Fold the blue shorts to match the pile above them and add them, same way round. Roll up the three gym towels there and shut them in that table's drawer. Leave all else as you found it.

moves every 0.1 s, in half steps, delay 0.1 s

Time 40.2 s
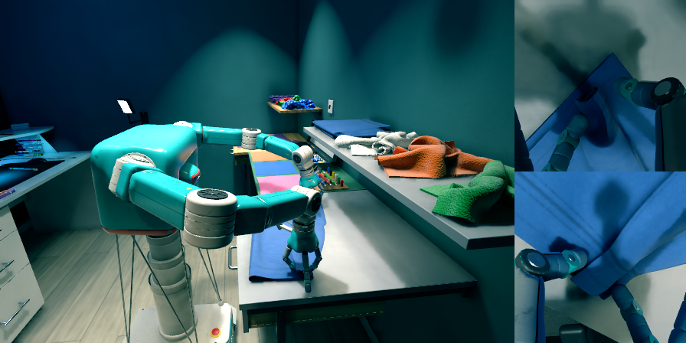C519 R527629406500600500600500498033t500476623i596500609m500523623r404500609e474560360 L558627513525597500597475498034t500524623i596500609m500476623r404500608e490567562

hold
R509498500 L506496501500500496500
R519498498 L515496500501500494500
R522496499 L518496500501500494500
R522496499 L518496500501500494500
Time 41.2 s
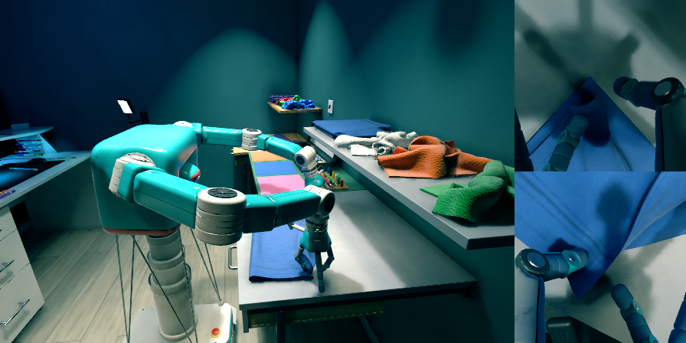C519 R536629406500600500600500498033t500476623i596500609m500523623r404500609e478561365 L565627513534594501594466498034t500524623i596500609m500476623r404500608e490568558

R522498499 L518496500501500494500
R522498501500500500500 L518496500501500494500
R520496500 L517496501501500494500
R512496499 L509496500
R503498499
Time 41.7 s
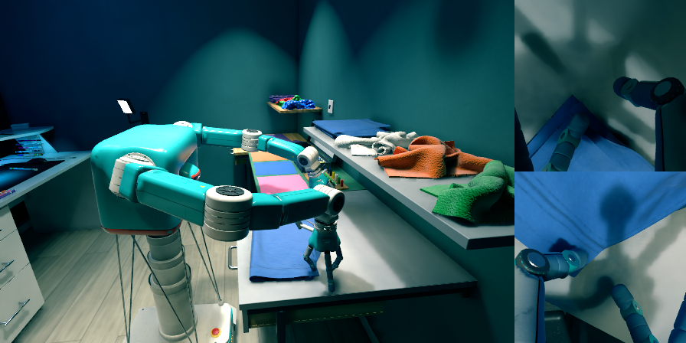C519 R542629406500600500600500498033t500476623i596500609m500523623r404500609e481562369 L570627513539592501592461497033t500524623i596500609m500477623r404500608e491568555

hold
hold
hold
R506478501t500492500m500509500 L477480498t500508500m500491500
R513458500t500489500m500511500 L452464493t500510500m500489500
R508458502t500491500 L439466489498498499500m500490500
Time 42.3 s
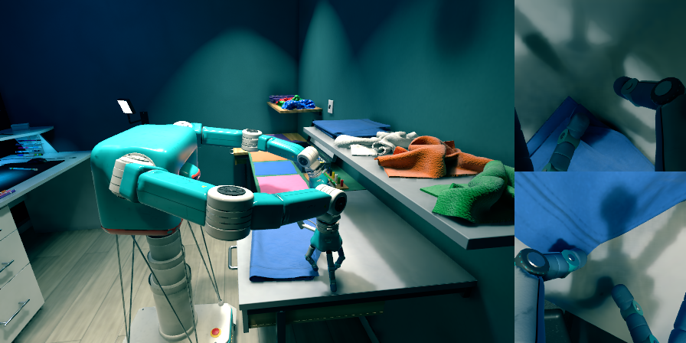C519 R544627406500600500600500498037t500475623i596500609m500525623r404500609e482562370 L569625513539592501592461497036t500525623i596500609m500476623r404500608e491567557

R502470501 L436478481497494501500
R498484499500498500500 L442486473497484505500
R498490499500496500500 L451488468496474509500t500501500
R498494499500494500500 L454488465494468508500
R498494499500494500500 L456488466492468507500
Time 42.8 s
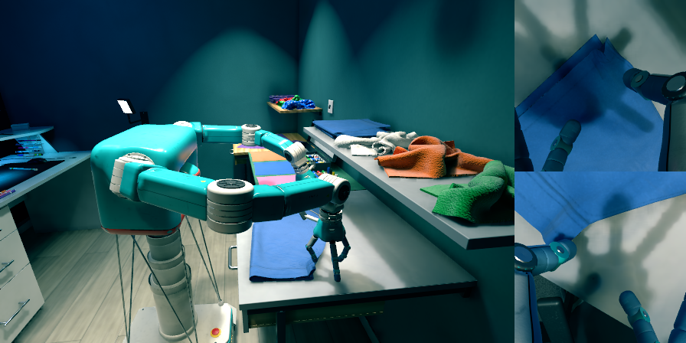C519 R545621406500600500600500499055t500466623i596500609m500534623r404500609e482559371 L554620507537593503593463509054t500534623i596500609m500466623r404500608e490563564

R497494501500496500500 L458488467494470508500
R497494501500496500500 L459490465494470508500
R498494499500494500500 L457490464494468508500
R498494499500494500500 L455490468494468508500
R498494499500496500500 L455488468494470508500
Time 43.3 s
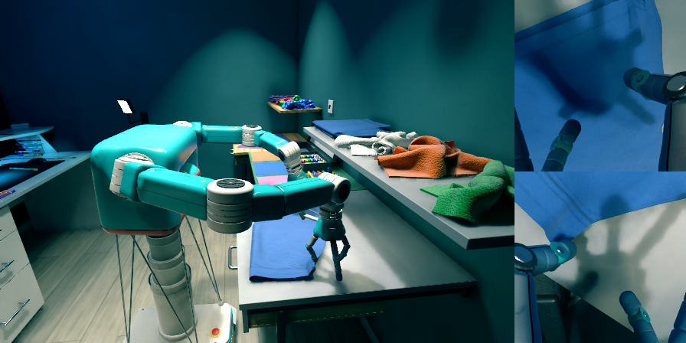C519 R545620406500600500600500505055t500466623i596500609m500534623r404500609e482559370 L542618498528596507588471539055t500534623i596500609m500466623r404500608e491563558

R497494501500496500500 L456488466492470507500
R497494501500494500500 L457488464492468507500
R496494498500494500500 L458490467494468508500
R496494498500496500500 L458490467494470508500
R497494501500496500500 L456488466494470508500
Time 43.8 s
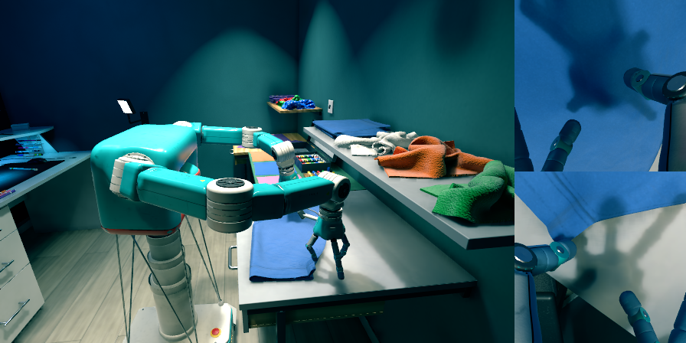C519 R544619406500600500600500509055t500466623i596500609m500534623r404500609e482559370 L530616489519598508574481565055t500534623i596500609m500466623r404500608e491564552

R497492501501494498500 L455488468494468508500
R497494501501494498500 L455490468494468508500
R498494499500496500500 L456490466492470507500
R497494501500496500500 L458490467492470507500
R497494501500494500500 L458490467494468508500
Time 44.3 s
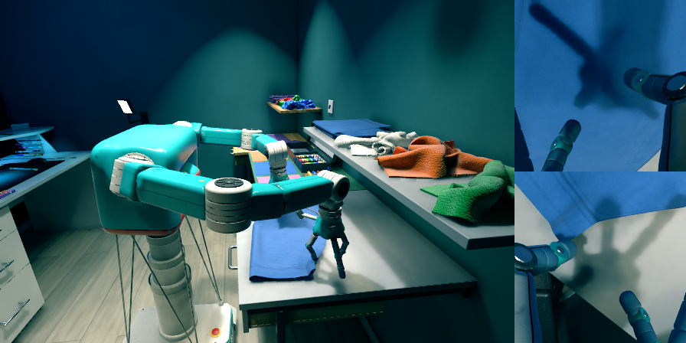C519 R544618406500600500599500514055t500466623i596500609m500534623r404500609e482558370 L518613480509599506553490584055t500534623i596500609m500466623r404500608e491565546

R498494499500494500500e498494499 L455490468494468508500
R498494499500496500500e500494500 L455488468494470508500
R497494501500496500500e498494499 L461490471494472508500
L474494481496482505500
R498496499
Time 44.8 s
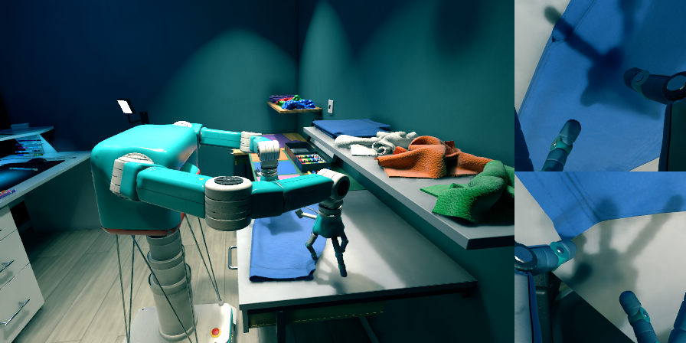C519 R544618406500600500598500519055t500466623i596500609m500534623r404500609e482557370 L506611471500600501527499596055t500534623i596500609m500466623r404500608e490567541

hold
hold
L498496499
R498496504 B501500499
L499496497 B501500497
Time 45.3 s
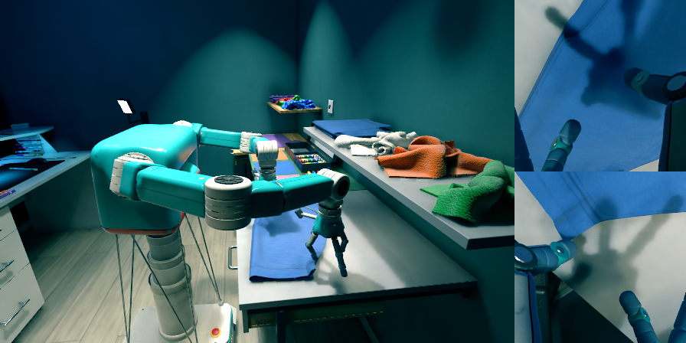C519 R544617406500600500598500519055t500466623i596500609m500534623r404500609e482557370 L505611470500600500524500597055t500534623i596500609m500466623r404500608e490567541

R500498504500498500500 L500498496 B501500495
R497496505 L496498494500502500500 B501500492
R497496507 L495496491 B502500489
R498496510500498500500 L495496491500502500500 B503499487
R500498513500496500500 L497498492500502500500 B503499486
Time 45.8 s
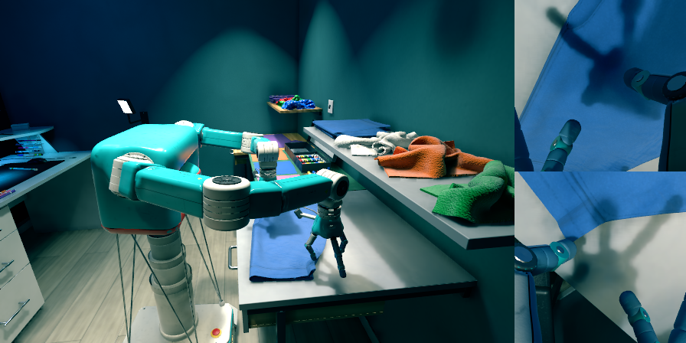C519 R543617405500600500598500518055t500466623i596500609m500534623r404500609e481557369 L506611467500600500527500596055t500534623i596500609m500466623r404500608e492567538

R502496519500496500500 L499498493 B503498486
R504496524500496500500 L498496495 B504498485
R507498528500494500500 L498498495500502500500 B504497483
R507498528500492500500 L499498493 B504496482
R505496531501492498500 L497496492 B505495482
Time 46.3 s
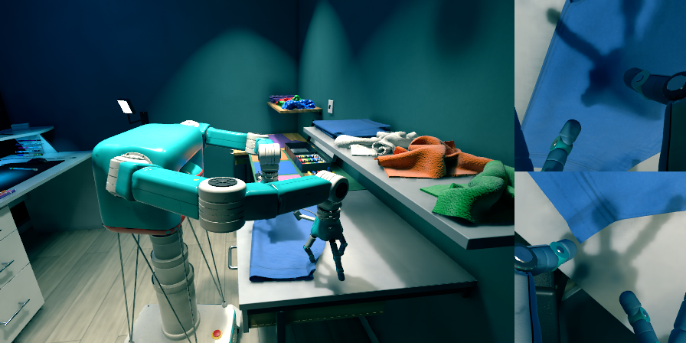C519 R542618403499600500599501516055t500466623i596500609m500534623r404500609e478558369 L507611459500600501535500594055t500534623i596500609m500466623r404500608e497567532

R508496535501494498500 L496496494 B505494482
R513498539500492500500 L499498497 B505493483
R510496540500492500500 L497498496 B505492480
R509496537500492500500 L497496492 B506491479
R509496537500492500500 L497496492500502500500 B506490478
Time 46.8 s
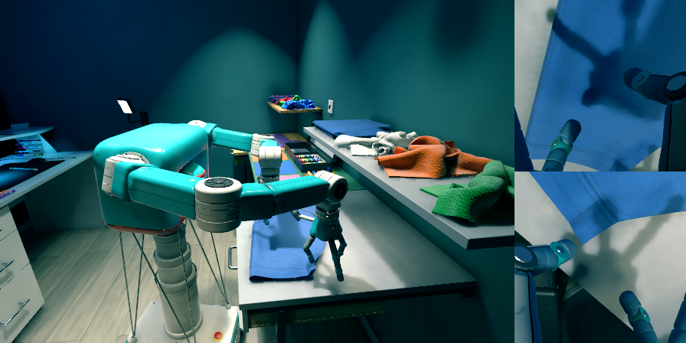C519 R541618402500600500599500515055t500466623i596500609m500534623r404500609e476558371 L507611450500600501542500591055t500534623i596500609m500466623r404500608e503567523

R511498538500490500500 L496498494 B507489480
R511498543500490500500 L497498496 B507488479
R510496540500492500500 L496498494 B507487480
R510496544500490500500 L497498496 B508486479
R509496542501490498500 L497496496 B508485478
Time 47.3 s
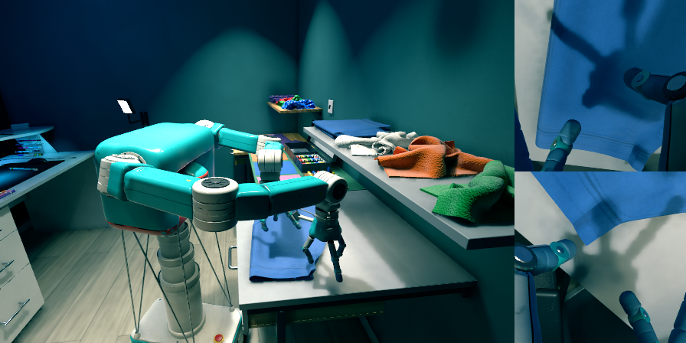C519 R540617402499600500599501515055t500466623i596500609m500534623r404500609e474559373 L506611440500600501551500586055t500534623i596500609m500466623r404500608e508566513

R513498539501492498500e519496531 B508484482
R513498544500490500500 B508483482
R511496543500490500500 L496498498 B509482482
R511498538500492500500 B509481484
R512496536500492500500 L500498500501498498500 B509480488
